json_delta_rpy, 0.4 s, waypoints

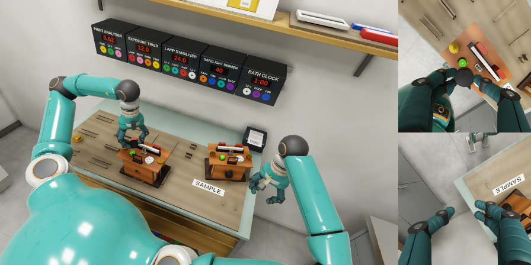R 430 -347 227, 0 0 -100, 28 96 0, 36, tips 0 -27 146, 12 26 147, -12 26 147. L 354 164 213, -2 1 -100, 84 -55 -2, 28, tips 0 24 145, 12 -21 146, -12 -21 146. Base. Camera -36 -280 823, 67 30 -68, 51 -85 13

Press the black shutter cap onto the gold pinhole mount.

{"right": {"position": {"x": 0.0, "y": 0.2, "z": -0.1}, "rotation": {"roll": -0.1, "pitch": 0.0, "yaw": 0.0}, "thumb": {"thumb_x": 0.0, "thumb_y": 0.1, "thumb_z": 0.0}, "index": {"index_x": 0.0, "index_y": 0.4, "index_z": 0.0}, "middle": {"middle_x": 0.0, "middle_y": -0.3, "middle_z": 0.1}}, "left": {"position": {"x": -15.1, "y": 148.2, "z": -1.0}, "rotation": {"roll": 0.3, "pitch": 0.1, "yaw": 0.0}, "grip": 0.11, "thumb": {"thumb_x": 0.0, "thumb_y": -10.4, "thumb_z": -2.8}, "index": {"index_x": 0.0, "index_y": 7.0, "index_z": -2.8}, "middle": {"middle_x": 0.0, "middle_y": 8.0, "middle_z": -2.3}}, "base": {"forward": 0.0, "left": 0.1, "turn_left": 0.0}}
